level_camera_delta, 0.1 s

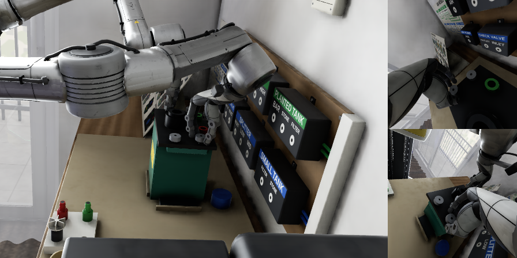R 74 399 866, 0 100 0, -61 0 79, 30, tips 15 28 134, 25 74 135, 7 74 135, -11 44 71. L -13 399 1048, 0 100 0, -4 0 -100, 30, tips 15 -28 134, 26 -74 135, 7 -73 135, -11 -43 71. Base. Camera 623, 6 40 91, 99 -14 0

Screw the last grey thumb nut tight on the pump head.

R500500500500501500496t500502500i500496500m500497500r500500499 L500499500500500500497t501498500i499503500m500502500r500500500 B500500500
